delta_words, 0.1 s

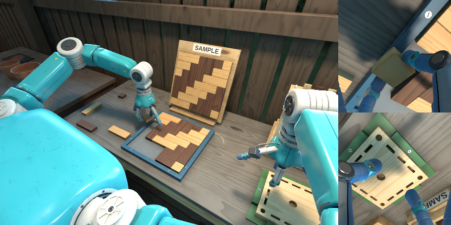R 259 438 299, 0 100 0, 55 0 84, 43, tips 0 -28 123, 93 0 112, 0 28 123, -94 0 110. L -117 530 670, -1 100 0, 68 0 73, 31, tips 0 21 123, 83 0 118, 0 -23 123, -82 0 118. Base. Camera 588, -2 60 80, 100 4 0

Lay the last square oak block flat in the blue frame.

R right 0 close 1t500500500i503500497m500501500r498500498 L right 15 down 4 near 18 ccw 8 close 15t500495499i500500500m500507498r500500500 B500500500
